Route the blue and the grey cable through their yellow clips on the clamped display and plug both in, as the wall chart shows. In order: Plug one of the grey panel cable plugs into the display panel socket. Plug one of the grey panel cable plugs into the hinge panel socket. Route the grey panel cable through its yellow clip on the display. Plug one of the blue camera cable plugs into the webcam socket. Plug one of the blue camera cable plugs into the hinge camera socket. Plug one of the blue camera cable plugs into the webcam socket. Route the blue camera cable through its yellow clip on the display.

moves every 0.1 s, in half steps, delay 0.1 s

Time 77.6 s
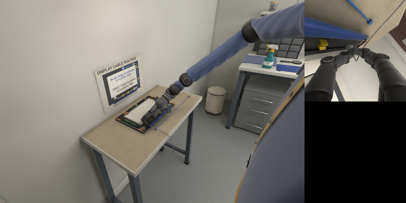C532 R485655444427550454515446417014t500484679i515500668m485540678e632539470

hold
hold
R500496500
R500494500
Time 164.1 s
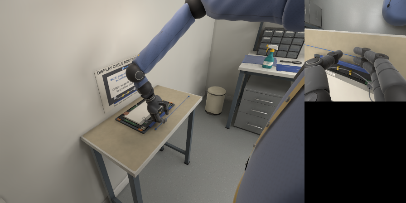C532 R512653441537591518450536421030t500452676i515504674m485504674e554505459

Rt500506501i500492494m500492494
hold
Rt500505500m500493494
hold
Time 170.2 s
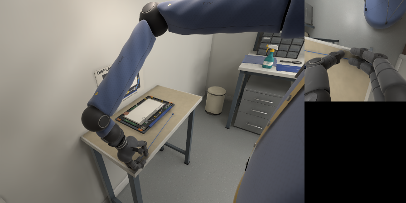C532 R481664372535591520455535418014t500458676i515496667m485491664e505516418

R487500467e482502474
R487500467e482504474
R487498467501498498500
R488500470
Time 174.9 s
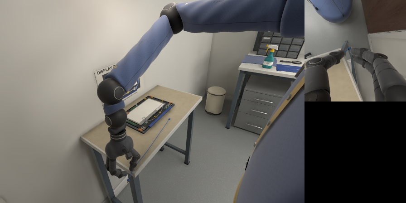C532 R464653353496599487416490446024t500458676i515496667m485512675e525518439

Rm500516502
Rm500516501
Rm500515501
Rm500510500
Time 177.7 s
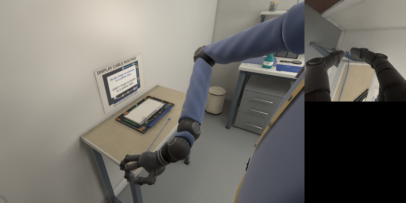C532 R472657351426566509435425516038t500458676i515496667m485540678e568566453

R499506504499514519500e474552462
R497506503499516519500e481568454
R499508504499518519500e497586447
R497508503501518520500e521606440
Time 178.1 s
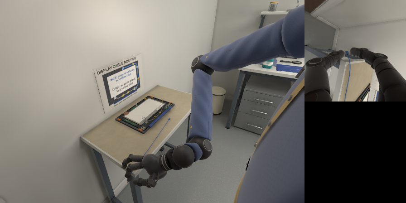C532 R472658352420558515446420524038t500458676i515496667m485540678e565576446

R499510504500520522500e547620434
R501508503502518518500e552604443
R502504501501512513500e544572459
R498500499
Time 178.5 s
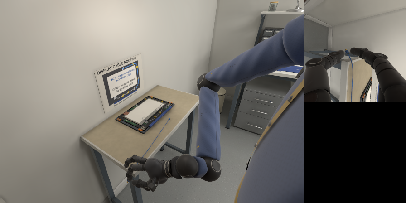C532 R472660353417550524458415531038t500458676i515496667m485540678e572596436

hold
hold
hold
hold
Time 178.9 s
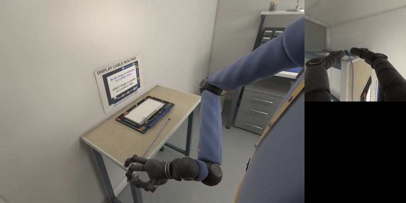C532 R472660353416548525460414531038t500458676i515496667m485540678e574600433

hold
R496504500e516502504
R492512505499500502500e525502508
R491518507499498502500e530500512
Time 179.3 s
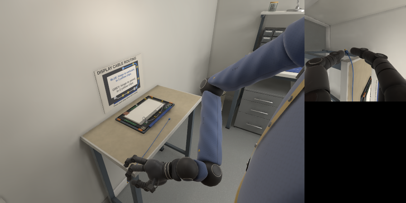C532 R471662354416547525461413531038t500458676i515496667m485540678e577601433

R492516505e529496513
R492514505e528498511
R493512506497498501500e528498511
R494508504e528502511
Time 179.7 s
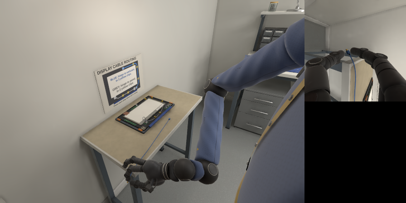C532 R469665356415547524461413531038t500458676i515496667m485540678e582602434

R494502504e525502508
R495500502e517498506
R495500502
R497500501
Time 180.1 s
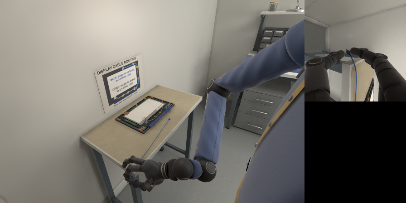C532 R468666357415547523461413531038t500458676i515496667m485540678e585603434

R500500500
R501500498
hold
hold
R501500498
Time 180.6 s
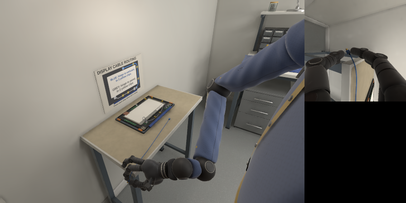C532 R468666357415547523461413532038t500458676i515496667m485540678e586603435

R500504500
R502504501
R502502501
hold
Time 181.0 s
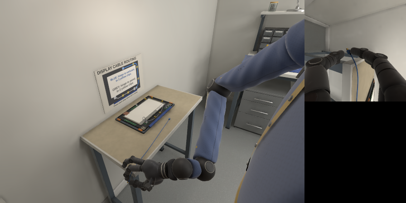C532 R468667358415547523461413531038t500458676i515496667m485540678e586603435

hold
hold
Rt500518500
hold
hold
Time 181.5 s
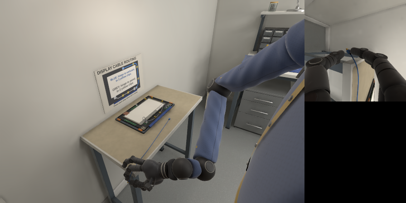C532 R468667358415547523461413531035t500460677i515496667m485540678e586603435

hold
Rt500502500
Rt500503500
Ri500500499
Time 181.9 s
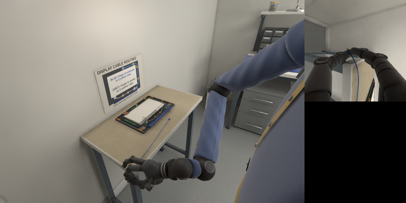C532 R468667358415547523461413532021t500475677i515496667m485540678e586603435

Rt500504500
Ri500500498
hold
Rt500501499i500498498
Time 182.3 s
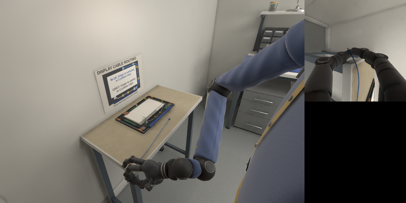C532 R468667358415547523461413532019t500477677i515497667m485540678e586603435

Rt500499499i500497499
Rt500488499i500496500
Rt500483499i500495501
Rt500482499i500496502
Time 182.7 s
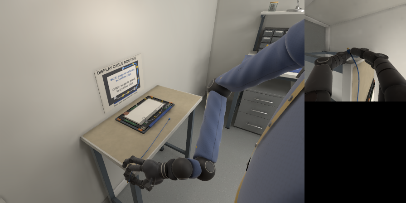C532 R468667358415547523461413532021t500475676i515496666m485540678e586603435

Rt500493500i500500501
Rt500503501i500503500
Rt500507501
Rt500506501
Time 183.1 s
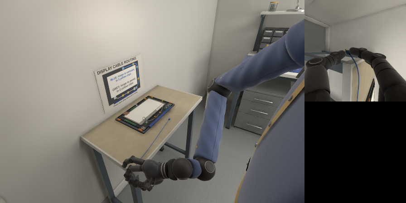C532 R468667358415547523461413532033t500461676i515493668m485540678e586603435

Rt500504500
hold
hold
R498498493
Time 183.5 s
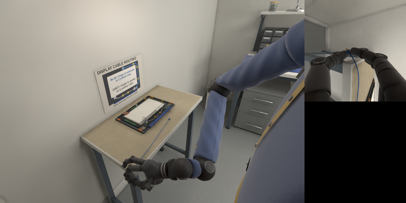C532 R468667358415547523461413532028t500468677i515496667m485540678e586603435

R497500492
R497500492
R498502495
hold
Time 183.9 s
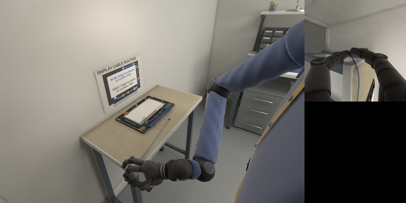C532 R467668357415547523461413532028t500468677i515496667m485540678e586603434

hold
hold
Rt500508500
hold
hold
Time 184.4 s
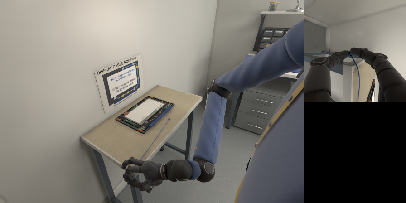C532 R467668357415547523461413532027t500469677i515496667m485540678e586603434

hold
Rt500502500
Rt500503500i500500499
hold
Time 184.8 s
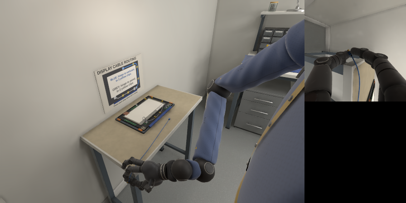C532 R467668357415547523461413532021t500475677i515496668m485540678e586603434

Rt500503500i500499498
Ri500498498
Rt500501499
Rt500499499i500497499
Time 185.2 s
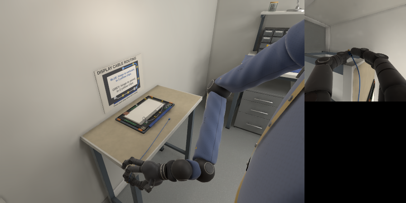C532 R467668357415547523461413532019t500478677i515497666m485540678e586603434

Rt500498498i500497500
Rt500490500i500500501
Rt500485500i500501502
Rt500482500i500503502
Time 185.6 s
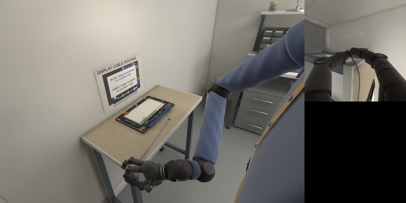C532 R467668357415547523461413532024t500472676i515495667m485540678e586603434

Rt500495501i500501501
Rt500505500
Rt500509500i500499499
Rt500507500
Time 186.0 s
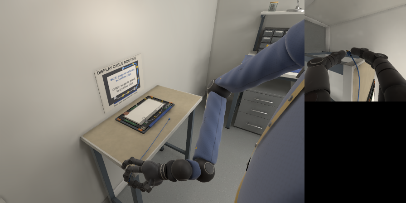C532 R467668357415547523461413532034t500463677i515497668m485540678e586603434

hold
hold
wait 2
R503496499
hold
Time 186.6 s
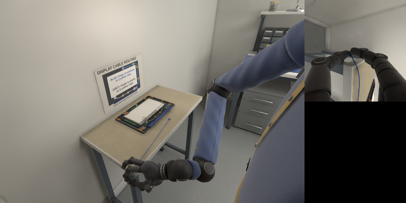C532 R467668357415547523461413532026t500470677i515496667m485540678e586603434

R502496501
hold
hold
R500498496
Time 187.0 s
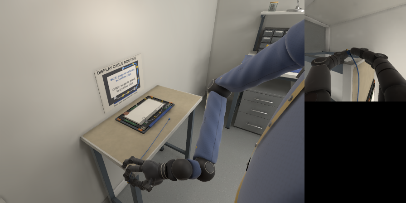C532 R468668358415547523461413532026t500470677i515496667m485540678e586603434

hold
hold
Rt500506500
hold
hold
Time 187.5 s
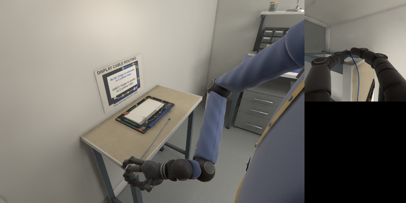C532 R467668357415547523461413532024t500472677i515496667m485540678e586603434

hold
Rt500502500
Rt500503500
hold
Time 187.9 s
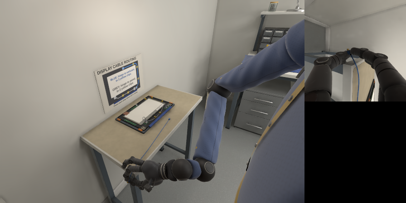C532 R467668357415547523461413532021t500475677i515496667m485540678e586603434

Rt500503499
hold
Ri500499499
Rt500500499
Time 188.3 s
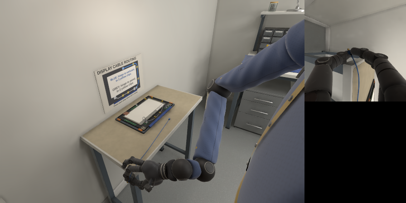C532 R467668357415547523461413532019t500477676i515497667m485540678e586603434

Rt500499499
Rt500493500i500498499
Rt500488500
Rt500486500
